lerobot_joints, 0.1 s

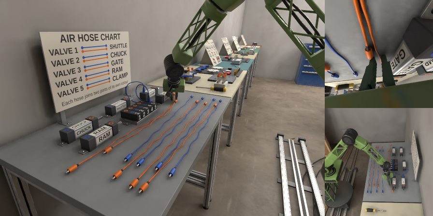R joints 11 39 104 -53 33 -75, 869 -262 2, 16 -47 -87, 95 32 0, 14. Torso joints 541. Base. Camera 472 703 371, 41 -83 -37, -90 -44 1
{"j1.pos": 10.9, "j2.pos": 38.8, "j3.pos": 103.9, "j4.pos": -52.6, "j5.pos": 32.9, "j6.pos": -75.4, "grip.pos": 14, "t1.pos": 541.4, "forward.pos": 0.0, "left.pos": 0.0, "turn_left.pos": 0.0}

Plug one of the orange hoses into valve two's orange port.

{"j1.pos": 12.1, "j2.pos": 37.3, "j3.pos": 107.7, "j4.pos": -55.6, "j5.pos": 31.0, "j6.pos": -72.9, "grip.pos": 14, "t1.pos": 541.3, "forward.pos": 0.0, "left.pos": -0.1, "turn_left.pos": 0.0}
